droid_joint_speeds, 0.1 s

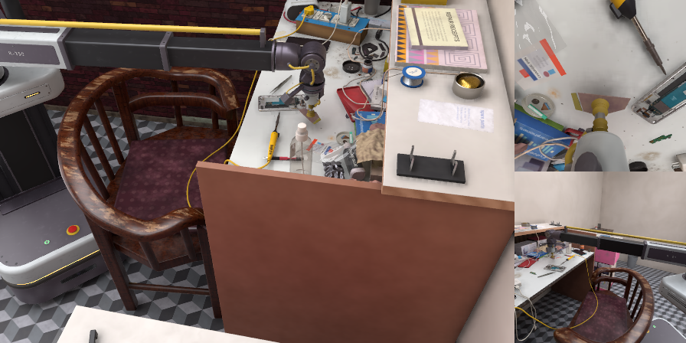R joints -49 90 257 260 0 -89 120, 703 756 33, 1 1 -100, -95 -32 -1, 0. Torso joints 490. Camera 1586 43 950, -61 36 -71, 54 84 -4

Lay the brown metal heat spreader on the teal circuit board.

[-0.04, 0.06, -0.017, -0.018, 0.03, -0.09, -0.66, 1.00, 0.000]
